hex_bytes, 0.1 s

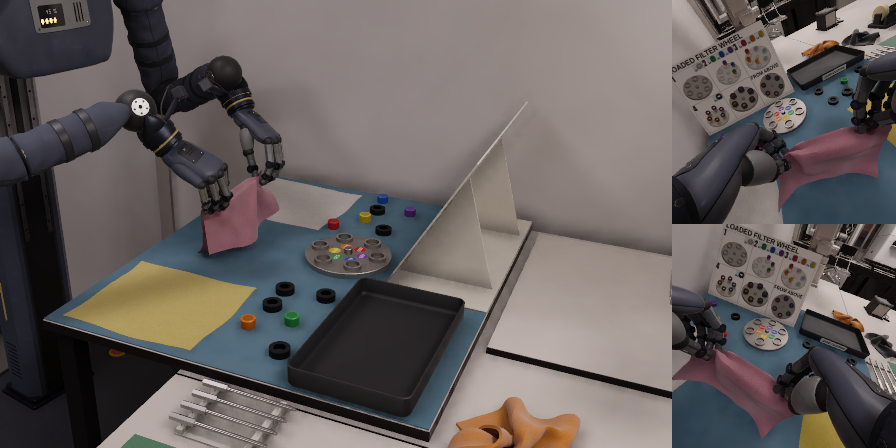R -213 550 1313, 15 94 31, 91 0 -42, 0, tips 13 52 119, 22 47 123, 3 57 125, -13 48 122, -28 50 109. L -156 550 1438, -12 97 -23, -91 -1 42, 0, tips 16 -52 122, 21 -70 125, 4 -66 125, -12 -65 122, -28 -67 109. Base. Camera 670, 1 41 91, 100 -2 0

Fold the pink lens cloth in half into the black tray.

800800800800800800FFF800800800800800800800800800800800800800800800800800800800800800FFF800800800800800800800800800800800800800800800800800800
